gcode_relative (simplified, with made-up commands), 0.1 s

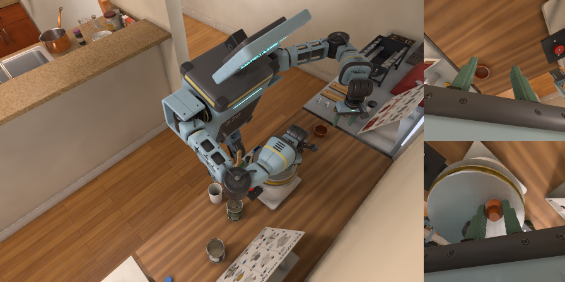R 386 7 238, 0 0 -100, 82 -57 0, 27. L 442 323 309, 0 0 -100, -70 -71 0, 56. Base. Camera 651 -603 1209, -49 37 -79, 67 74 -7

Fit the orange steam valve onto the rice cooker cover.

T1 G91 G1 X0.0 Y-0.3 Z-1.6 A0.4 B-0.1 C2.4 S0.1
